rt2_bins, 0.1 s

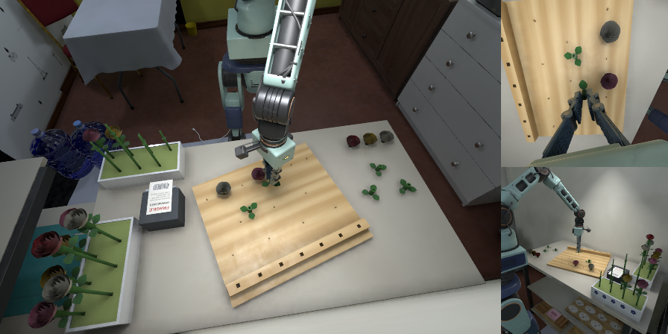R 561 23 919, 1 0 -100, -82 -57 -1, 12. Base. Camera 904 -18 1524, -53 -3 -85, 2 100 -5

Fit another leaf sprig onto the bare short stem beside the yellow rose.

0 117 113 134 128 128 128 233 128 128 128
